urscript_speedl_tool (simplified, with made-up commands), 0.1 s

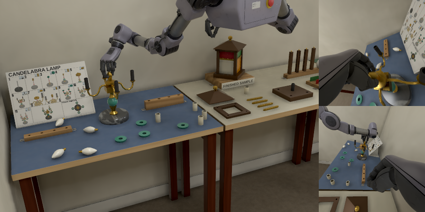R 268 455 1984, -5 94 -33, -100 -5 2, 0, tips 15 41 124, 21 51 125, 5 49 125, -12 41 60, -27 39 55. L -287 579 1773, -1 100 0, 65 1 76, 23, tips 15 -28 125, 22 -66 126, 5 -66 126, -11 -40 66, -27 -38 59. Base. Camera 831, -2 40 92, 100 5 0

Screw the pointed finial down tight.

right: speedl(in_tool([0.000, 0.000, 0.000, 0.00, 0.00, 0.00]), a=5)
right: rq_move(255)
right: set_thumb([0.000, 0.000, 0.000])
right: set_index([0.000, 0.000, 0.000])
right: set_middle([0.000, 0.000, 0.000])
right: set_ring([0.000, 0.000, 0.000])
right: set_little([0.000, 0.000, 0.000])
left: speedl(in_tool([0.000, 0.000, 0.000, 0.00, 0.00, 0.14]), a=5)
left: rq_move(235)
left: set_thumb([-0.001, -0.077, -0.017])
left: set_index([0.009, -0.013, -0.009])
left: set_middle([0.000, -0.015, -0.018])
left: set_ring([0.000, 0.000, 0.000])
left: set_little([0.000, 0.000, 0.000])
set_base([0.000, 0.000, 0.00])
